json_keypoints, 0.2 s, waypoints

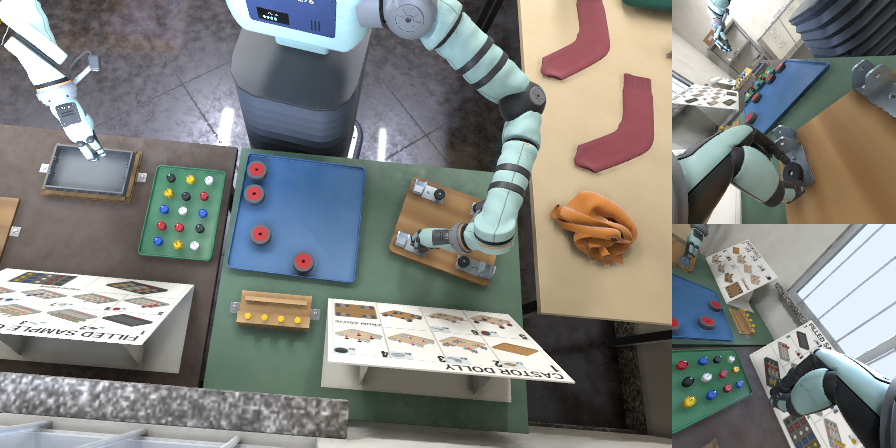R 469 -298 220, 14 10 -98, 81 57 17, 0, tips 12 34 104, 18 42 105, 4 41 105. L 439 400 41, -1 0 -100, -14 99 0, 14, tips 13 -21 104, 13 -58 105, 6 -36 56. Base. Camera 794 206 1065, -33 -2 -94, -22 97 6
{"right": {"points": [451.8, -309.8, 337.7, 461.0, -303.6, 217.8, 477.2, -292.3, 221.3], "thumb": [12.4, 33.9, 104.4], "index": [17.8, 41.8, 105.4], "middle": [3.5, 41.0, 104.9]}, "left": {"points": [439.7, 399.6, 161.4, 436.4, 416.6, 41.4, 441.2, 382.9, 41.3], "thumb": [12.8, -20.6, 104.1], "index": [12.9, -58.0, 104.9], "middle": [5.6, -36.4, 55.6]}, "base": [0.0, 0.0, 0.000]}

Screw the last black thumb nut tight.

{"right": {"points": [451.9, -310.3, 337.5, 461.1, -304.0, 217.6, 477.2, -292.7, 221.1], "thumb": [12.8, 37.7, 103.2], "index": [17.5, 39.2, 104.8], "middle": [3.6, 40.4, 104.6]}, "left": {"points": [439.4, 400.1, 161.2, 429.8, 413.9, 41.3, 448.7, 387.1, 41.1], "thumb": [13.1, -20.7, 103.8], "index": [12.9, -57.6, 104.9], "middle": [5.6, -36.4, 59.2]}, "base": [0.1, 0.0, 0.000]}
